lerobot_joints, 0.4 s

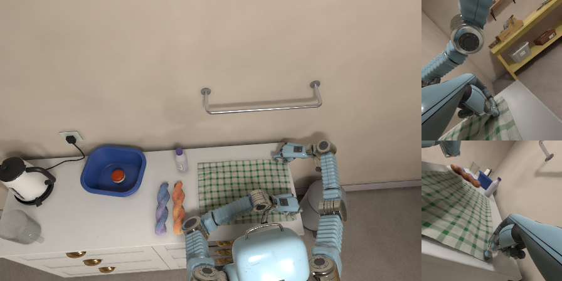R joints 56 38 -7 43 85 -85 -79, 641 -220 841, 2 5 -100, 31 95 5, 6, tips 17 67 127, 16 110 127, 7 69 81, -9 63 72, -20 61 63. L joints 51 17 -53 104 58 -59 -13, 378 -214 838, 1 -5 -100, -3 100 -5, 0, tips 17 -72 127, 18 -94 128, 7 -69 81, -9 -63 71, -20 -61 62. Torso joints 344. Camera -44 156 2232, 52 -2 -86, -7 -100 -2
{"right_j1.pos": 55.7, "right_j2.pos": 37.6, "right_j3.pos": -6.6, "right_j4.pos": 43.5, "right_j5.pos": 85.0, "right_j6.pos": -84.6, "right_j7.pos": -79.1, "right_grip.pos": 5, "right_thumb_x.pos": 17.2, "right_thumb_y.pos": 67.4, "right_thumb_z.pos": 126.5, "right_index_x.pos": 16.2, "right_index_y.pos": 110.4, "right_index_z.pos": 127.5, "right_middle_x.pos": 6.6, "right_middle_y.pos": 69.2, "right_middle_z.pos": 81.3, "right_ring_x.pos": -9.1, "right_ring_y.pos": 62.8, "right_ring_z.pos": 71.9, "right_little_x.pos": -20.3, "right_little_y.pos": 60.6, "right_little_z.pos": 62.7, "left_j1.pos": 51.2, "left_j2.pos": 17.2, "left_j3.pos": -53.1, "left_j4.pos": 104.4, "left_j5.pos": 58.1, "left_j6.pos": -59.3, "left_j7.pos": -12.5, "left_grip.pos": 0, "left_thumb_x.pos": 17.1, "left_thumb_y.pos": -72.3, "left_thumb_z.pos": 126.9, "left_index_x.pos": 18.1, "left_index_y.pos": -94.1, "left_index_z.pos": 128.0, "left_middle_x.pos": 6.8, "left_middle_y.pos": -68.8, "left_middle_z.pos": 81.0, "left_ring_x.pos": -9.1, "left_ring_y.pos": -63.1, "left_ring_z.pos": 71.1, "left_little_x.pos": -20.4, "left_little_y.pos": -60.6, "left_little_z.pos": 62.3, "t1.pos": 343.7}

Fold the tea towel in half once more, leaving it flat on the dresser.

{"right_j1.pos": 55.8, "right_j2.pos": 37.6, "right_j3.pos": -6.5, "right_j4.pos": 43.2, "right_j5.pos": 85.1, "right_j6.pos": -84.6, "right_j7.pos": -79.2, "right_grip.pos": 5, "right_thumb_x.pos": 17.2, "right_thumb_y.pos": 67.7, "right_thumb_z.pos": 126.5, "right_index_x.pos": 16.1, "right_index_y.pos": 110.5, "right_index_z.pos": 127.7, "right_middle_x.pos": 6.7, "right_middle_y.pos": 69.2, "right_middle_z.pos": 81.3, "right_ring_x.pos": -9.2, "right_ring_y.pos": 62.8, "right_ring_z.pos": 72.0, "right_little_x.pos": -19.5, "right_little_y.pos": 60.7, "right_little_z.pos": 62.7, "left_j1.pos": 50.9, "left_j2.pos": 17.4, "left_j3.pos": -53.3, "left_j4.pos": 103.9, "left_j5.pos": 58.2, "left_j6.pos": -59.0, "left_j7.pos": -13.1, "left_grip.pos": 0, "left_thumb_x.pos": 17.6, "left_thumb_y.pos": -92.4, "left_thumb_z.pos": 120.1, "left_index_x.pos": 21.6, "left_index_y.pos": -74.7, "left_index_z.pos": 119.6, "left_middle_x.pos": 6.9, "left_middle_y.pos": -67.9, "left_middle_z.pos": 77.5, "left_ring_x.pos": -9.6, "left_ring_y.pos": -63.1, "left_ring_z.pos": 67.6, "left_little_x.pos": -19.9, "left_little_y.pos": -60.6, "left_little_z.pos": 58.8, "t1.pos": 343.4}
